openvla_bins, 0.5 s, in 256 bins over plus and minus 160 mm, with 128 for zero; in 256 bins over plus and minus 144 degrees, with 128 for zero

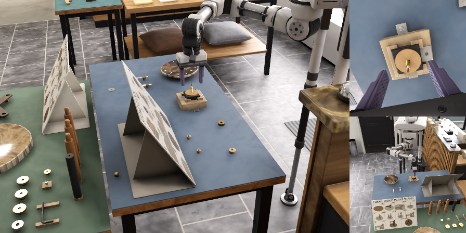R 68 -142 1602, 3 85 53, -97 15 -19, 65. Base. Camera 834, -3 -85 -53

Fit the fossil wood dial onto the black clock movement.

128 126 127 128 128 128 150 128 128 128
